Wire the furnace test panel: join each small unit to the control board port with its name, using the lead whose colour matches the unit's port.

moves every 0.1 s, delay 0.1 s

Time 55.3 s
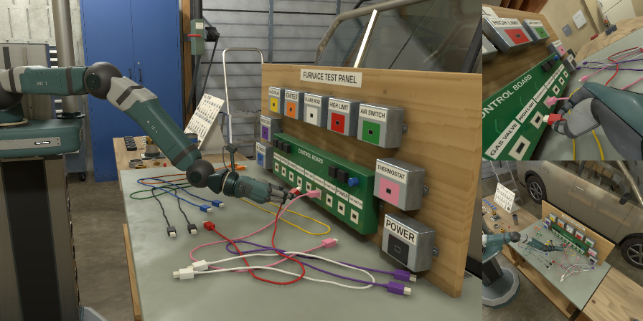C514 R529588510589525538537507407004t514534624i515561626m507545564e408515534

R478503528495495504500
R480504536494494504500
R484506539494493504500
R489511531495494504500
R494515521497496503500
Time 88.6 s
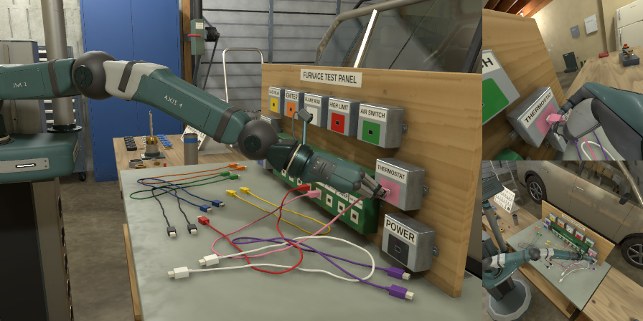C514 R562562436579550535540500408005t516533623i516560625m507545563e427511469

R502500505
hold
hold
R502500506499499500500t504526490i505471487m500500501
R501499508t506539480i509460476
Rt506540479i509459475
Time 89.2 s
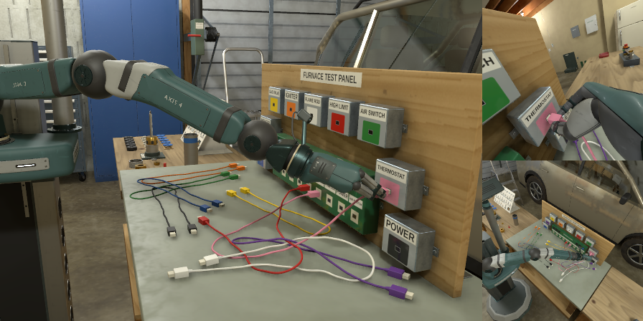C514 R562562436579550535540499409004t516534624i516560625m507545563e427510469

R502499508i510458474
R503500509500499500500t505539478m500500499
R504500510
R505501511
R506501512
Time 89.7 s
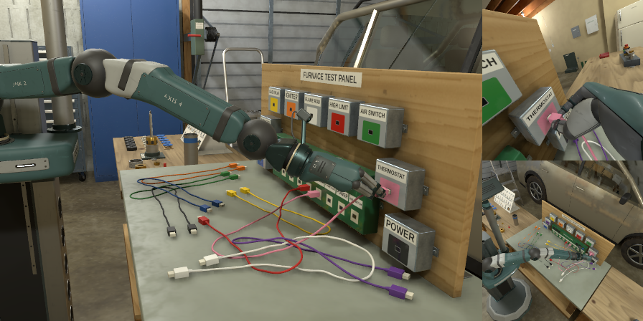C514 R562562437579550535541499409003t517535623i515561626m507545563e427510469

R507501512500498500500
R508501513t505537480
R509501513t505537479i510456473
R509502513
R509502514
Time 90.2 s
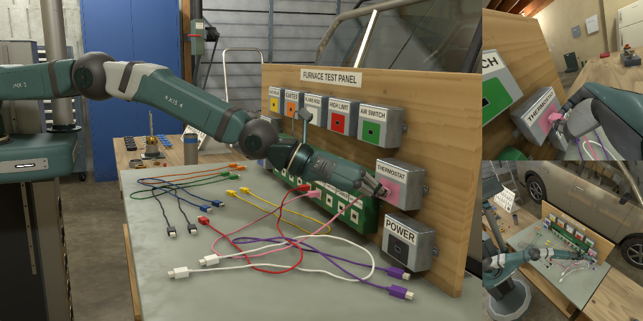C514 R562562437579550535541499409002t516536623i515562626m507545562e427512469

R509503515
R509503513
R508502510
R508501510
R508500511
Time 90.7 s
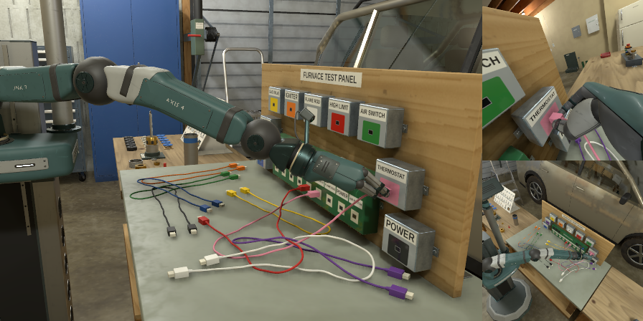C514 R563562438579550535541499409002t516536623i515562626m507545562e428514469

R508500514
R508500516
R508502516
R508503515
R506503511
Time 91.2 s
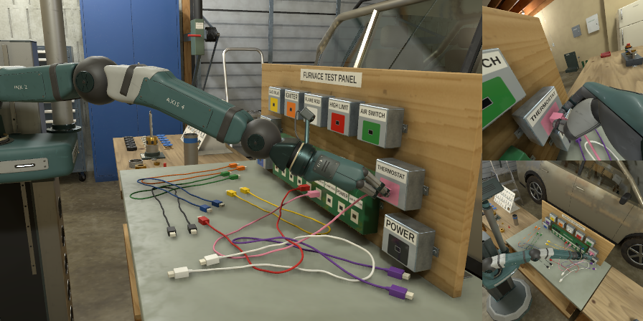C514 R563561438579550536541500409002t515537622i515563626m507545562e428514470

R503502508
R501501505500500500500
R500500504
R500500503
R500500503
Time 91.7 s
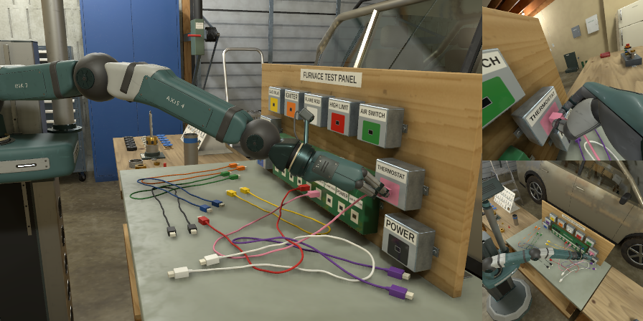C514 R563562438579550535541499409002t516537622i515563626m507545562e427512469

R500500503
R500500503
Rt503528487i507464483
Rt501510496i502487496
Rt500499500i500501500
R498498502t500498500i500504500
R495495502500500500500t500496500i500505500
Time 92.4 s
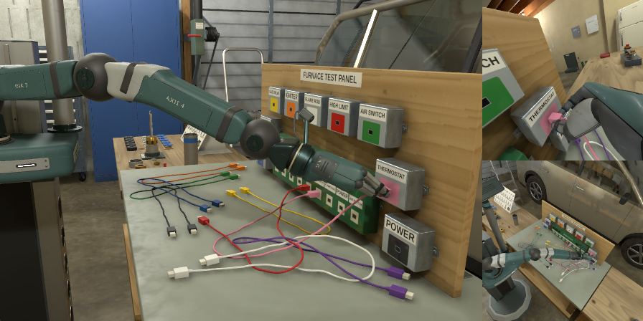C514 R563562437579550535541499409005t516534623i515564626m507545562e427512469

R489489501t499492500i500505499m500499505
R482484499500501500500t499491501i500506499m500499506
R470483497t499493501m500500506
R460485495500502501500i500501500m499500506
R451489491500503500500t500498501m499500506
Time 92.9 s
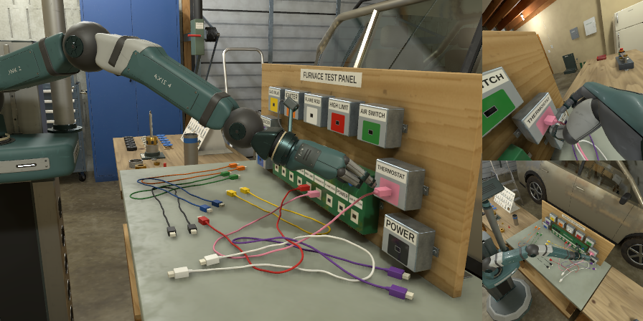C514 R550555436580550533539499408018t515525624i515572625m507544569e421491469

R446494488500504501500i500498500
R447499489497502505500
R452501492493499511500
R461505499487492520500
R471508506482485527500m500500501
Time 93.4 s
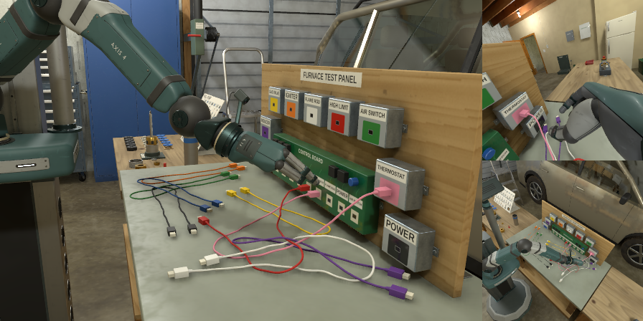C514 R525554432572564528540495408018t515524625i515571625m506543573e408472469

R479510512479478533500
R483511516479472536500
R485512518480467536500
R485514517482463534500
R485515518485460533500
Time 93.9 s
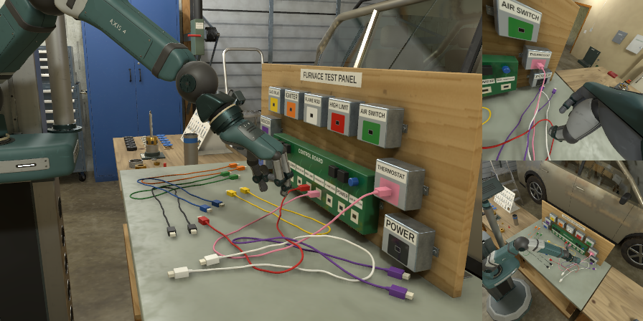C514 R513562439507598517582504443018t515524625i515571625m506543574e409471471

R484515519489459532500
R485514518492460528500
R486514516495464524500
R489511512498472518500
R492507508499482511500
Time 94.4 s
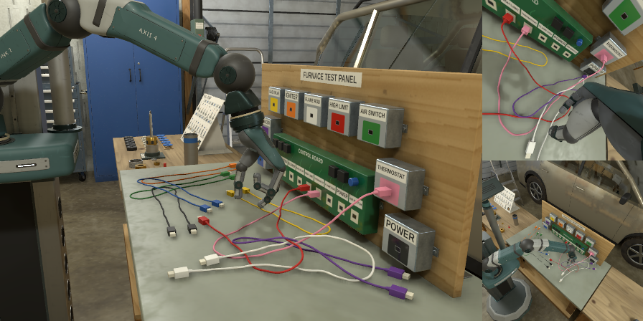C514 R503569446459591491591541500018t515524625i515571625m506543574e418483472

R496503504500491505500
R498501502500497502500
R500500500
R501499500
hold
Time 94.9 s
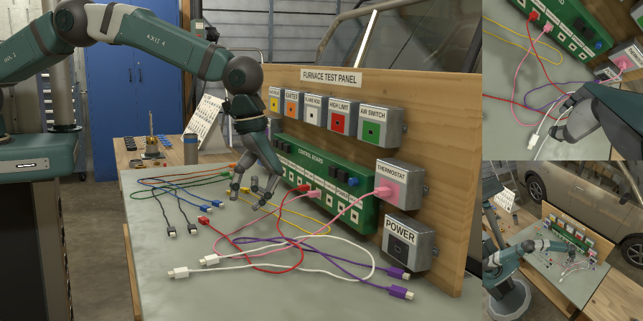C514 R502570447456589487589546508018t515524625i515571625m506543574e419485472

hold
hold
B504500500
B516500500
B533500500
B546500500
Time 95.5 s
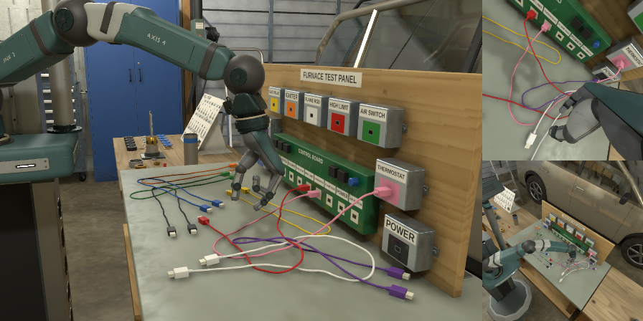C514 R504569442456589487589545508018t515524625i515571625m506543574e421485466

B552500500
B549500501
B539500501
B522500501
hold
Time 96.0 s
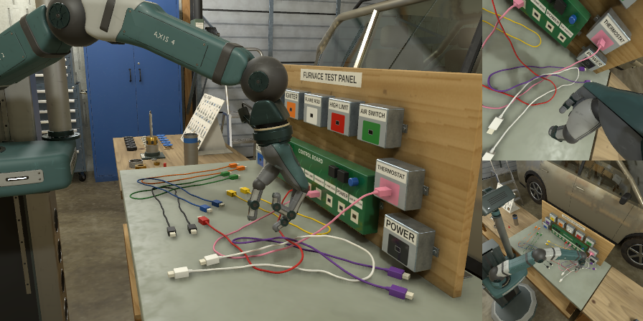C514 R511570420456589488589546508018t515524625i515571625m506543574e428485446

hold
hold
R500501499
hold
hold
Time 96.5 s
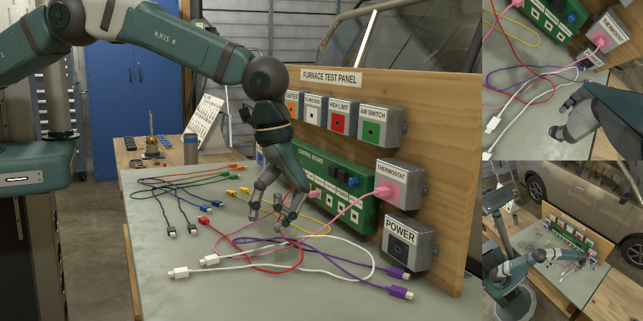C514 R511570421456589487589546508018t515524625i515571625m506543574e428485446

hold
hold
R497501502500494503500
R492503505500487507500
R486507509501477513500
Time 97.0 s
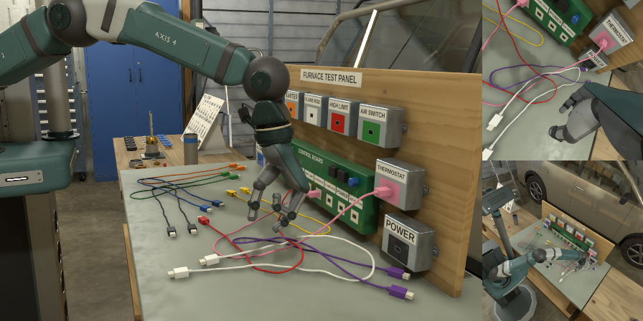C514 R510570422453587483586549516018t515524625i515571625m506543574e428486446

R481510511503467518500
R477511513506459522500
R473511515510455523500
R471511516514454523500
R470511515517455523500
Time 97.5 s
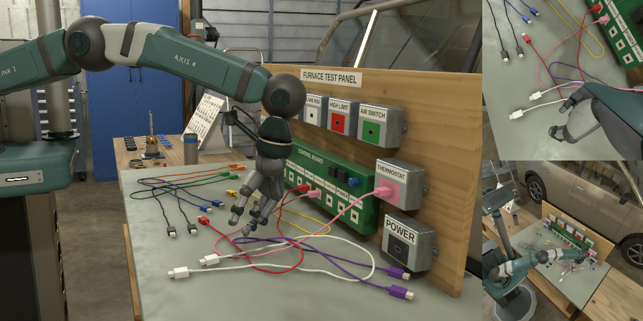C514 R497575428447572455531566569018t515524625i515571625m506543574e434499449

R470513514521456522500
R471514513524458521500
R473516511525463520500
R477518509524470518500
R484517506519479513500
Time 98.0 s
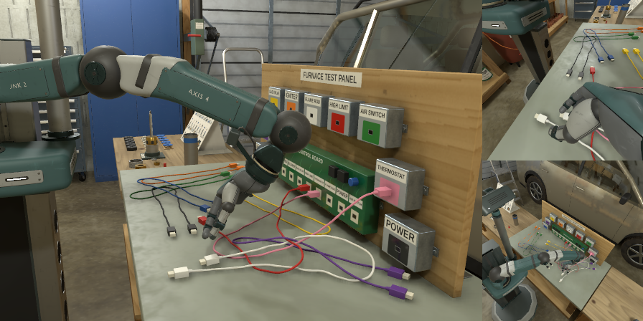C514 R484583434456575451455529585018t515524625i515571625m506543574e438512452

R490512504512487508500
R495507502506494504500
R497503501503498502500
R499501500501499501500
hold
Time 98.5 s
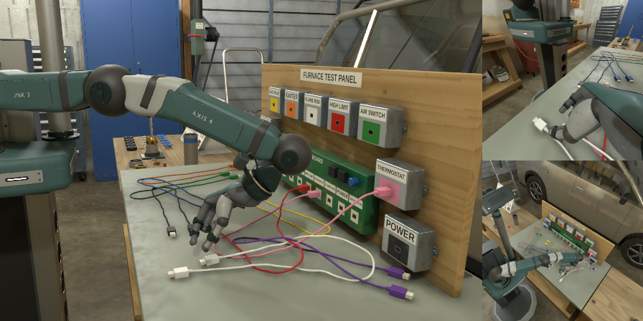C514 R481587435456578455443514581018t515524625i515571625m506543574e439518452

hold
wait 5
R500500501
hold
hold
hold
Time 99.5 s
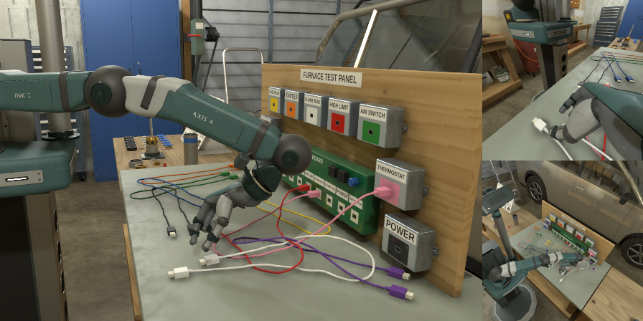C514 R481587435456578455443514581018t515524625i515571625m506543574e439518452

R497502497501500500500
R494505493502500501500
R490508488503501502500
R487511485503501502500
R488513486503501502500
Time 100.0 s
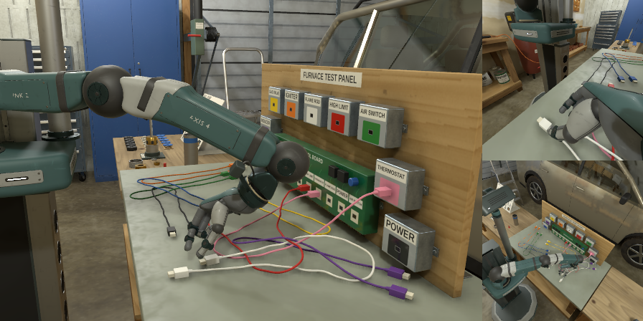C514 R477590431454578458443510582018t515524625i515571625m506543574e438517449

R491513488503501502500
R495513493
R497511498
R499508500
R500504500
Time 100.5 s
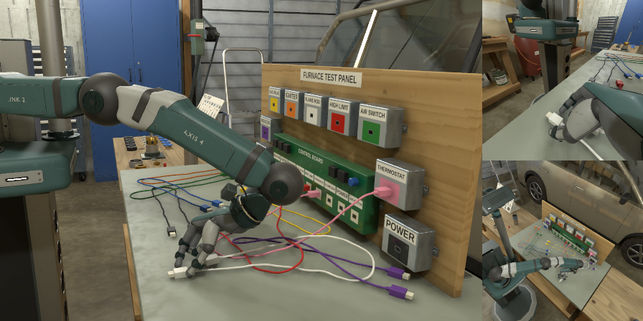C514 R474596428452578461444507583018t515524625i515571625m506543574e438522446

R500502500
hold
Rt500506500i500496501
hold
Rt500506500i500496500
Rt500505500i500493500
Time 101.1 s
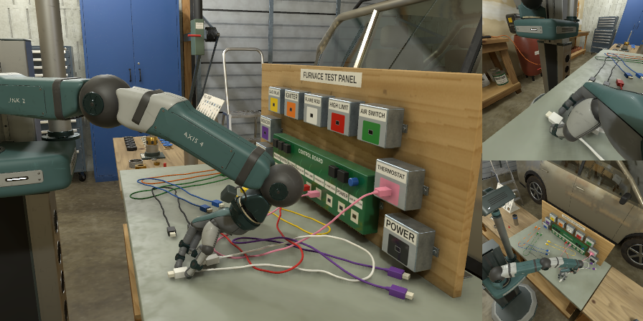C514 R474596428452578461444507583012t515529625i516569626m506543574e438522446

Rt500505500i500492500
Rt500505500i500493500
Rt500503500i500494499
Rt500505498i500492497m500500499
Rt501510496i502487495m500500497
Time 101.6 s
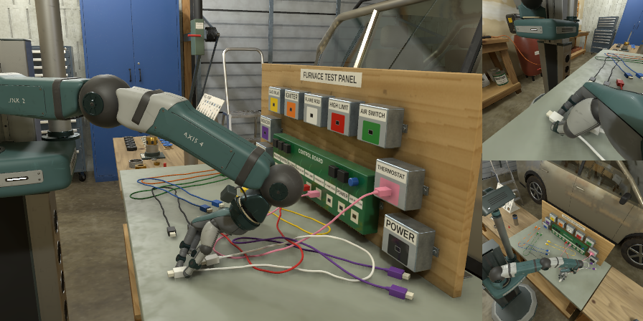C514 R474596428452578461444507583006t515532625i516563626m506543574e438522446

Rt501515494i502484494
Rm500500497
Rt501511497i501491498m500500497
Rt502512497i502489497m500500497
Rt502513496i502488496m500500497
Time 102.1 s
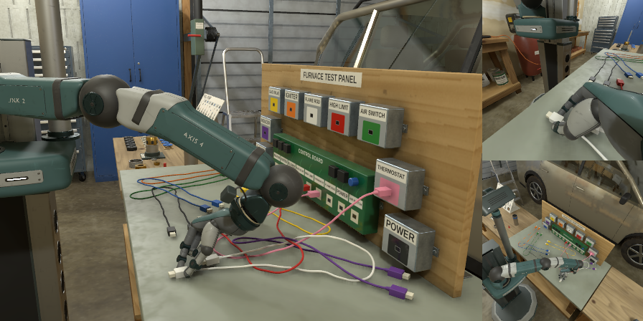C514 R475596428452578461444507583005t515533624i516562625m506544570e438522446

Rt502515495i502486495m500500497
R500499500i502487496m500500497
R500495500499501499500t502512497i501488497m500500497
R500489500494505497500t502507498i501492498m500500497
R500483501487511494500t501505499i500494498
R500481501480519490500m500501499
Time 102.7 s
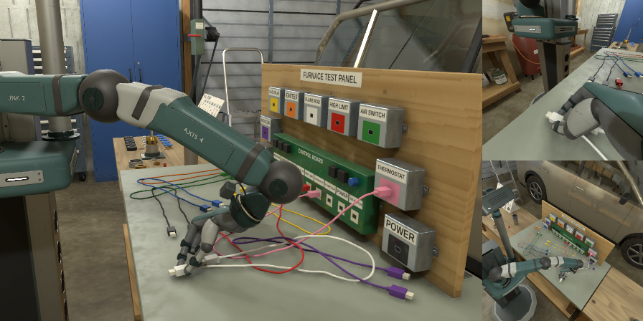C514 R475594428452577458448514585005t515533624i515562626m506544565e437513447

R500483500474527486500t501507498i501493498
R500487499471535484500t501508498i501492498
R500492498472540482500t502510497i502490497m500500499
R500496497475543480500t502511497i502489497
R500498496478546479500t502512496i502488496
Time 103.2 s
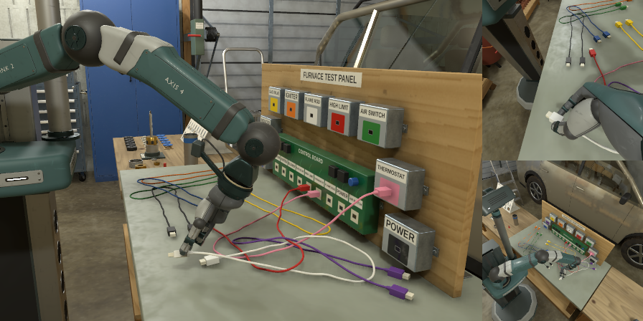C514 R475587428445569453509561579005t515533624i516562626m506545564e429487448

R500498496482548478500t502513496i502486496
R500498495486548477500
R499498495490548476500
R498498496494549475500
R497498496497549474500
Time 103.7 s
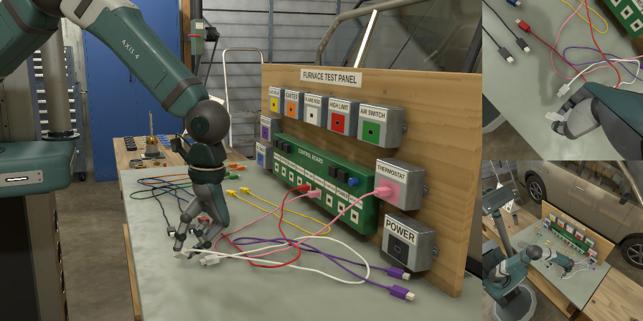C514 R475587427444580479576560527004t515534624i516562626m506544563e418471448

R496498497501548473500
R495499497504546471500
R493500497507544470500
R493503497510541470500
R494507497513538470500
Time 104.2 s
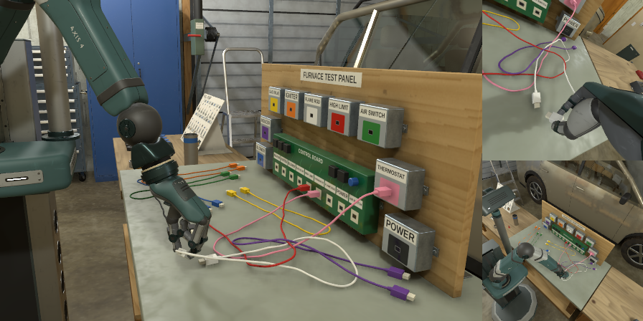C514 R474587427489598515586518452004t515534624i516562626m506544563e405459448

R494512498513532472500
R495517499512525475500
R496518499510518480500
R497517498508512486500
R498513499505507492500t502508498i501490497
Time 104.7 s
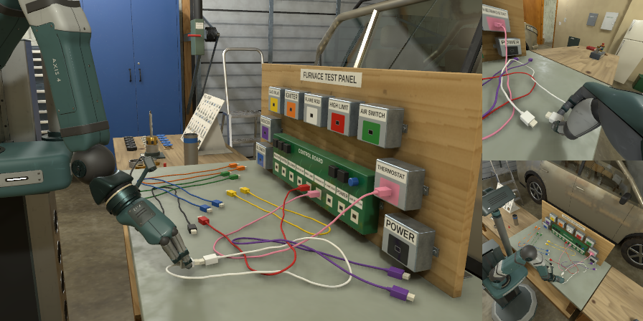C514 R473593427547584528552500414004t515534624i516562626m506544563e413467443

R499508499t502505499i500494498
R500504499m500500501
hold
Rm500500502
hold
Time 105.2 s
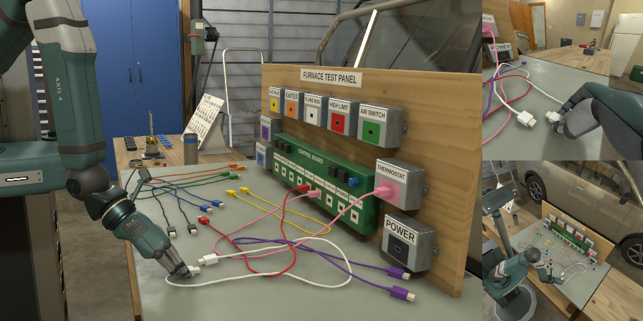C514 R473596427552580528548500412005t516533624i515562626m506544565e415469442

R500500500
R500501500502503496500t501504499i501495499
R498503500506508488500t500503499m500500501
R497505500509512480500m500500502
R496507500510512475500t500504499
R496507500510511473500m500500502
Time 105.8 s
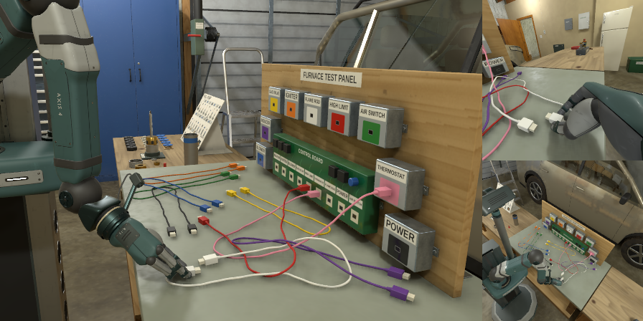C514 R473597427574562527535500406005t516533624i516562626m506544566e421479439

R496507500509508475500
R497506500506505482500
R498504500503502491500t499505499i500494498m500500499
Ri500493498
hold
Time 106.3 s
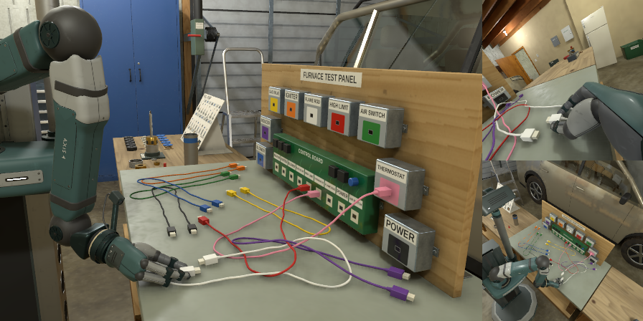C514 R473598427589537525527500404005t516533624i516562626m506544567e428494436

hold
R499500500t500510497i502490497
R500497500t501516495i503484494m500500499
R502491500t501518494i503481493m500500498
R505483499t500512496i501487496m500500497
R511470498t500507498i500492498
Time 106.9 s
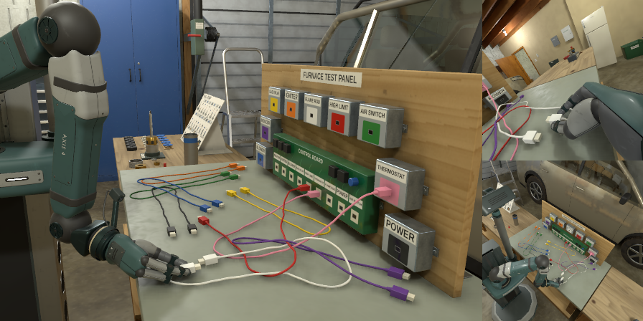C514 R474594427589538525527500404004t516534624i516561625m506544565e427489437

R516459497500499499500m500501498
R521450496
R526446495501499499500
R531446494
R536449493501499499500
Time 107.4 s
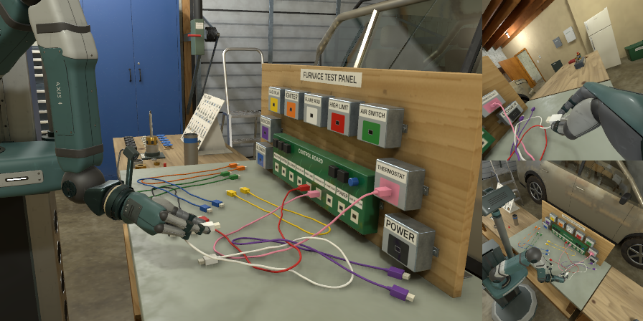C514 R486569424589536527529501404005t515533624i515562626m506545563e413466444

R541452492501499499500t501509498i502490497
R543454492501499499500t501510497i502488496
R540458492501499499500t501512496i502487495
R534464493t501514495i502485495
R525473495500499499500t502516494i503484494
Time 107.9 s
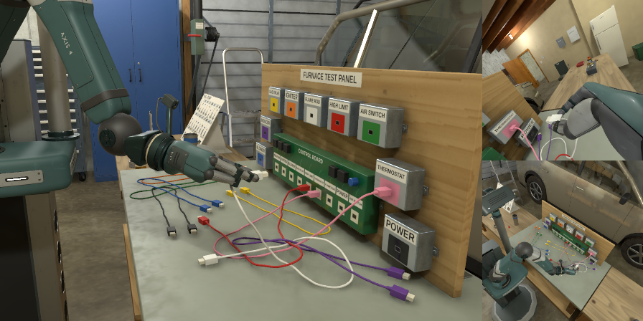C514 R506546421589534530531502405005t515533624i515561625m506545563e404457449

R516483496t501515495i502486495
R508492498t500508498i501491498
R503497499t500507498i501492498
hold
hold
